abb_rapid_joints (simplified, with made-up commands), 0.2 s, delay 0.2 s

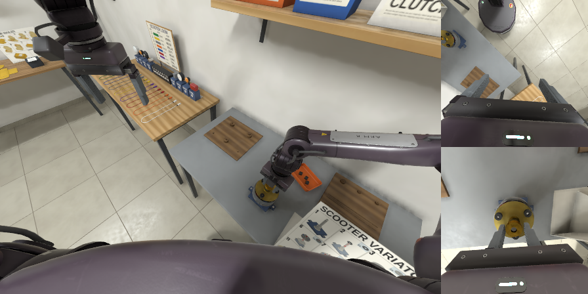R joints 93 48 -117 115 -67 -8 18, 390 -192 159, 0 0 -100, -68 -74 0, 40. L joints -18 146 35 100 -82 52 130, 450 280 529, 0 0 -100, 0 100 0, 110. Torso joints 905. Base. Camera 131 4 759, 61 3 -80, 6 -100 0
T_ROB_R: MoveAbsJ [92.9,47.5,-116.7,115.4,-66.8,-8.5,18.3], v10, fine, tool0;
T_ROB_R: g_MoveTo 39.9;
T_ROB_L: MoveAbsJ [-17.7,145.8,34.6,99.7,-82.4,51.7,130.0], v10, fine, tool0;
T_ROB_L: g_MoveTo 110.0;
Set_torso [905.4];
Set_base [0.0,0.0,0.0];

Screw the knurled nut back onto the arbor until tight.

T_ROB_R: MoveAbsJ [95.6,46.7,-120.0,115.9,-64.7,-7.7,-28.4], v80, fine, tool0;
